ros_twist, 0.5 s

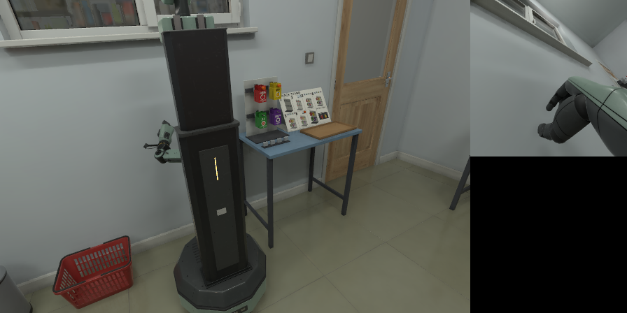R 505 141 180, 100 2 -4, 4 -56 83, 19, tips 20 29 149, 20 83 150, 8 52 89, -13 48 80. Base. Camera -1048 239 622, 85 -32 -43, -39 -92 -8

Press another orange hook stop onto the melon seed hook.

twist: {linear: {x: 0.008, y: -0.269, z: -0.037}, angular: {x: 0.77, y: 0.05, z: -0.62}}
gripper: {position: 0.019}
thumb: {thumb_x: 0.000, thumb_y: 0.000, thumb_z: 0.000}
index: {index_x: 0.000, index_y: 0.000, index_z: 0.000}
middle: {middle_x: 0.000, middle_y: 0.000, middle_z: 0.000}
ring: {ring_x: 0.000, ring_y: 0.000, ring_z: 0.000}
cmd_vel: {linear: {x: 0.000, y: 0.000}, angular: {z: 0.000}}
